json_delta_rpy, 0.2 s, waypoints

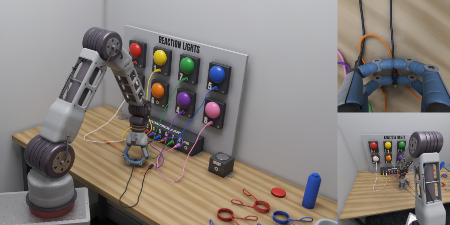R 557 -338 2, -22 8 -97, 34 94 0, 0, tips 19 -6 127, 18 5 127, -18 13 128, -18 -10 129. Base. Camera -925 -73 893, 89 -24 -39, -23 -97 8

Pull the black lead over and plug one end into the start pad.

{"arm": {"position": {"x": -2.3, "y": 0.2, "z": 10.0}, "rotation": {"roll": -0.1, "pitch": 0.2, "yaw": -0.1}, "grip": 0.04, "thumb": {"thumb_x": 0.3, "thumb_y": -5.0, "thumb_z": 3.5}, "index": {"index_x": 0.0, "index_y": 6.2, "index_z": 3.4}, "middle": {"middle_x": 0.0, "middle_y": -2.8, "middle_z": 2.3}, "ring": {"ring_x": 0.0, "ring_y": -1.8, "ring_z": 2.4}}}
